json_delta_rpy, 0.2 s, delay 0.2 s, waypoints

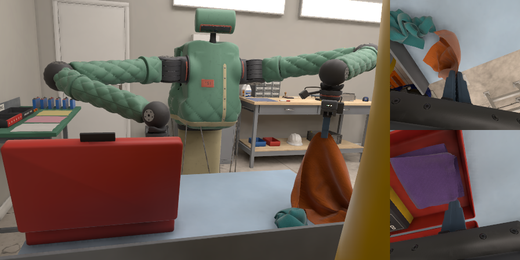R 735 -359 131, 14 0 -99, 1 100 1, 0. L 775 211 282, -1 0 -100, -81 59 1, 2. Base. Camera 1623 -450 504, -95 23 -22, 22 97 4

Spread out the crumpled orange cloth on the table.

{"right": {"position": {"x": 0.7, "y": 0.0, "z": 0.5}, "rotation": {"roll": 0.0, "pitch": -0.1, "yaw": 0.0}}, "left": {"position": {"x": -2.8, "y": -18.0, "z": 41.9}, "rotation": {"roll": 0.0, "pitch": 0.0, "yaw": 4.0}, "grip": 0.00}}
